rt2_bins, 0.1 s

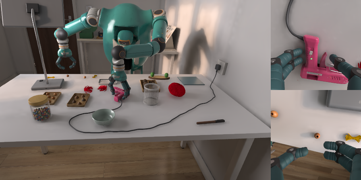R 234 -420 58, 0 0 -100, 39 -92 0, 30, tips 0 -24 130, 12 23 131, -12 23 131. L 550 -20 25, -1 0 -100, -50 -86 0, 61, tips 0 40 146, 12 -38 147, -12 -39 147. Base. Camera 1375 54 452, -90 2 -43, 0 100 3

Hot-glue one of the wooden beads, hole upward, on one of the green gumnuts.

0 128 128 128 128 128 128 194 128 128 128 128 128 128 128 128 128 128 128 126 128 128 128 131 128 128 128 128 128 128 128 128 128 128 128 128
